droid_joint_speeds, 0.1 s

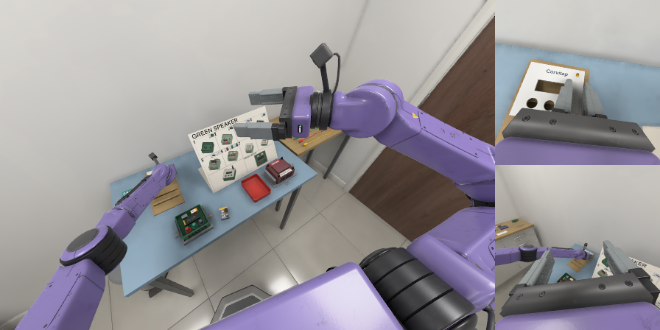R joints 163 87 51 138 106 37 -14, 419 -131 512, 59 78 -21, 81 -57 14, 94. L joints 66 10 97 33 16 43 54, 792 191 36, 76 14 -64, 19 -98 0, 23. Torso joints 832. Base. Head -19 48. Camera 125 -26 696, 63 -22 -74, -33 -95 0

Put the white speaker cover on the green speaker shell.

[0.00, 0.00, 0.00, 0.01, -0.01, 0.00, 0.01, 0.00, 0.06, 0.23, -0.06, 0.46, -0.07, 0.27, 0.04, 1.00, 0.000, 0.000, 0.000, 0.00, 0.00, 0.00]
